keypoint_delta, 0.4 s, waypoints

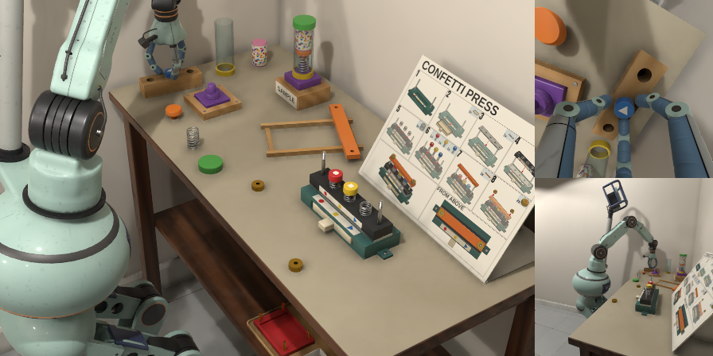R -254 1059 1917, -1 100 -1, -42 0 91, 37, tips 0 -28 146, 24 14 146, -22 13 147. Camera 1895, 0 59 81, 100 0 0

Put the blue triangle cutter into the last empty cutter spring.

R500501500494500514507500486t500507500i493497500m509495500
